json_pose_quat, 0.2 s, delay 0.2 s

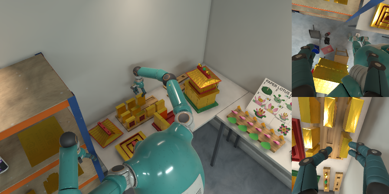R 623 -375 906, 2 0 -100, 99 12 2, 41, tips 0 -30 145, 12 28 147, -12 28 147. L 199 349 1200, 0 0 -100, 0 -100 0, 126, tips 0 75 145, 12 -74 147, -12 -74 147. Base. Camera -486 481 2268, 54 -45 -71, -68 -73 -5
{"right": {"position": [0.623, -0.375, 0.906], "rotation": [0.010, 0.664, 0.748, 0.007], "gripper": 0.041, "thumb": [0.000, -0.030, 0.145], "index": [0.012, 0.028, 0.147], "middle": [-0.012, 0.028, 0.147]}, "left": {"position": [0.199, 0.349, 1.200], "rotation": [0.000, -1.000, -0.001, 0.001], "gripper": 0.126, "thumb": [0.000, 0.075, 0.145], "index": [0.012, -0.074, 0.147], "middle": [-0.012, -0.074, 0.147]}, "base": [0.000, 0.000, 0.000]}

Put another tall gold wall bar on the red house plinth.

{"right": {"position": [0.641, -0.389, 0.906], "rotation": [0.012, 0.738, 0.675, 0.009], "gripper": 0.040, "thumb": [0.000, -0.029, 0.145]}}
